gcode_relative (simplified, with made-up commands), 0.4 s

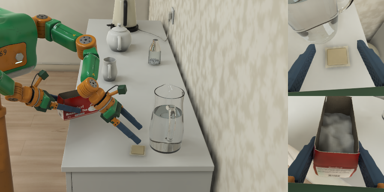R 301 129 100, 23 86 -46, 97 -26 -1, 65. L 562 189 75, 56 45 -69, 62 -78 -1, 79. Camera 1327 -704 797, -57 69 -44, 75 66 4

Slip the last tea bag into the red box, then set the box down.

T1 G91 G1 X0.0 Y0.0 Z0.0 A0.0 B0.0 C0.0 S63.0
T2 G91 G1 X2.2 Y1.1 Z-1.4 A0.7 B-0.6 C0.7 S79.4
